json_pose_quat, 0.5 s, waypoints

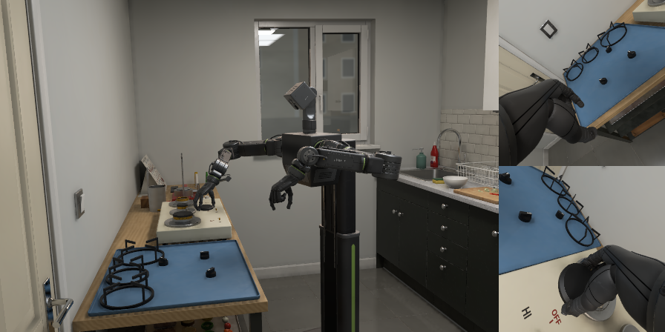R 515 -174 154, 0 1 -100, 97 26 1, 69, tips 13 -1 105, 18 81 107, 3 81 106, -10 78 102, -23 79 90. L 421 400 260, -1 0 -100, -97 25 0, 26, tips 13 -13 104, 12 -66 105, 5 -37 63, -8 -34 56, -18 -33 50. Base. Camera 1103 1694 609, -40 -91 -14, -91 40 -3
{"right": {"position": [0.515, -0.174, 0.154], "rotation": [0.002, -0.608, -0.794, -0.005], "gripper": 0.069, "thumb": [0.013, -0.001, 0.105], "index": [0.018, 0.081, 0.107], "middle": [0.003, 0.081, 0.106], "ring": [-0.010, 0.078, 0.102], "little": [-0.023, 0.079, 0.090]}, "left": {"position": [0.421, 0.400, 0.260], "rotation": [0.002, 0.612, -0.790, -0.001], "gripper": 0.026, "thumb": [0.013, -0.013, 0.104], "index": [0.012, -0.066, 0.105], "middle": [0.005, -0.037, 0.063], "ring": [-0.008, -0.034, 0.056], "little": [-0.018, -0.033, 0.050]}, "base": [0.000, 0.000, 0.000]}

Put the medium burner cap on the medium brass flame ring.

{"right": {"position": [0.513, -0.315, 0.154], "rotation": [-0.001, -0.680, -0.733, -0.004], "gripper": 0.055, "thumb": [0.012, 0.024, 0.105], "index": [0.017, 0.075, 0.108], "middle": [0.004, 0.073, 0.106], "ring": [-0.010, 0.073, 0.103]}, "left": {"rotation": [0.002, 0.613, -0.790, -0.002], "index": [0.013, -0.065, 0.105], "ring": [-0.008, -0.034, 0.055], "little": [-0.017, -0.033, 0.050]}}
